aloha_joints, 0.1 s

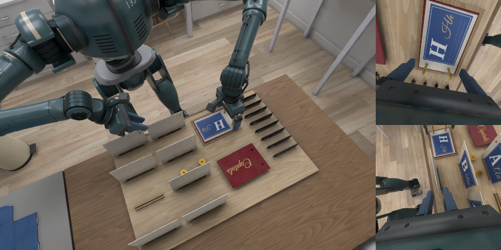R joints 92 63 -96 133 -90 52 -11, 360 -107 132, 15 55 -82, 98 -18 6, 26. L joints 98 38 -115 98 93 -70 137, 472 179 42, 1 1 -100, -98 20 0, 110. Torso joints 388. Base. Camera 750 -141 700, -45 23 -86, 58 81 -8
[1.715, 0.666, -1.999, 1.714, 1.631, -1.223, 2.387, 1.00, 1.600, 1.096, -1.678, 2.326, -1.569, 0.901, -0.192, 0.24, 0.388, 0.000, 0.000, 0.000]

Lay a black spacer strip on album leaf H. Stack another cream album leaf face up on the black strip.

[1.788, 0.712, -1.987, 1.803, 1.597, -1.278, 2.332, 1.00, 1.600, 1.095, -1.678, 2.326, -1.569, 0.901, -0.191, 0.24, 0.388, 0.000, 0.000, 0.000]
